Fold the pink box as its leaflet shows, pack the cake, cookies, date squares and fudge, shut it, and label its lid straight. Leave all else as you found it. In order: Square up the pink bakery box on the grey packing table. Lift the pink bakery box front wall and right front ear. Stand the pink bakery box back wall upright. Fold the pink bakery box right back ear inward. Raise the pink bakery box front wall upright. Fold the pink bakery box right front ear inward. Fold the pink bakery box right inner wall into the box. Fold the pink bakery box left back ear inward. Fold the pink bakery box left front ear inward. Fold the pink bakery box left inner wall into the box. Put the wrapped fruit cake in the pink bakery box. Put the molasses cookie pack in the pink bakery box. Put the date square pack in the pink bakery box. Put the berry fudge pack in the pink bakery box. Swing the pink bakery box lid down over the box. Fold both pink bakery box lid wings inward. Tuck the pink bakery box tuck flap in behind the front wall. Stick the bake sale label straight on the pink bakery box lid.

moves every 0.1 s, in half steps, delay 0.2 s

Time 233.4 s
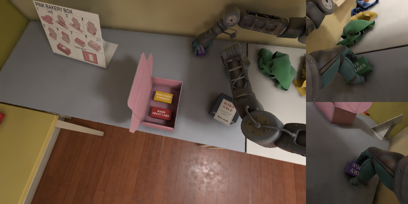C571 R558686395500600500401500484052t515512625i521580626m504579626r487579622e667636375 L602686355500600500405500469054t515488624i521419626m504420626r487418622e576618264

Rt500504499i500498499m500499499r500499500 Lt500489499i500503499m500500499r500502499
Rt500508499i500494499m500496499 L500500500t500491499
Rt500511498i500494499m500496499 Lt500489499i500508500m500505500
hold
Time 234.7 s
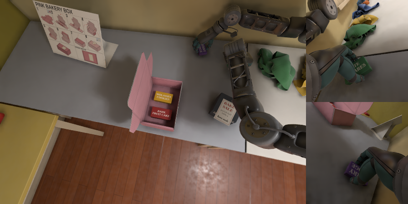C571 R558683395500600500401500484044t515514624i521574625m504574625r487574622e667636375 L602674355500600500405500469051t516486624i521421626m504421626r487422622e572615263

R495468496 L448432472500486500500e455472457
R493470492500498500500 L427458457498480499500e456476440
R490474487 L414480450498476499500e466486430
R488480483500496500500 L410496449500474500500e477494426
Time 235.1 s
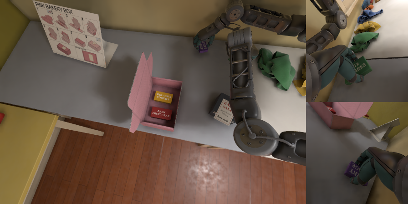C571 R558677394500600500401500483044t515514624i521574625m504574625r487574622e667636376 L594659351499600500407499462051t516486624i521421626m504421626r487422622e565610257

R485482480r500498499 L411502448500474500500e483494428
R483484479500496500500 L410500449500474500500
R485488478500496500500 L410500449500476500500
R483488479500496500500 L410500449500476500500
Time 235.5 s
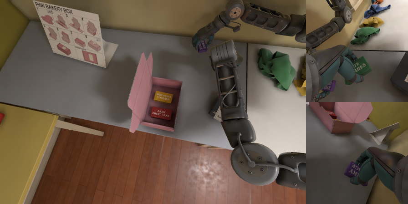C571 R555672390500600500402500481044t515514624i521574625m504574625r487574621e664637376 L572658338500600500418500443051t516486624i521421626m504421626r487422622e559607238

R482488478500496500500 L411500448500474500500
R483488476500496500500 L410500446500474500500
R485488478500496500500 L411500448500474500500
R483488479500496500500 L410500449500474500500
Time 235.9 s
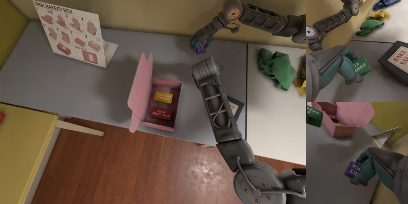C571 R552670386500600500402500478044t515514624i521574625m504574625r487574621e661637376 L555658328500600500429500430051t516486624i521421626m504421626r487422622e558606229

R483488479500496500500 L410500449499474502500
R483488476500496500500t499512499r501499500 L410498449499476502500e495482468
R483486476500496500500 L410498449500476500500e494480472
R483486476500496500500 L408498448500474500500
